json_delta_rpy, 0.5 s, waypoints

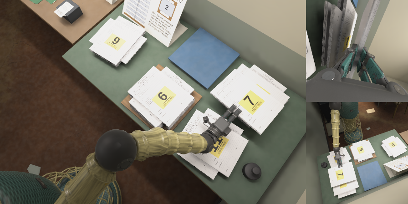R 1025 -425 153, 99 -6 -14, 14 -1 99, 11. Base. Camera 568 -405 1160, 22 28 -93, 67 -74 -7

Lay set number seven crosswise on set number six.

{"arm": {"position": {"x": -50.7, "y": 77.7, "z": 40.5}, "rotation": {"roll": -0.2, "pitch": 10.7, "yaw": 29.1}, "grip": 0.00}}
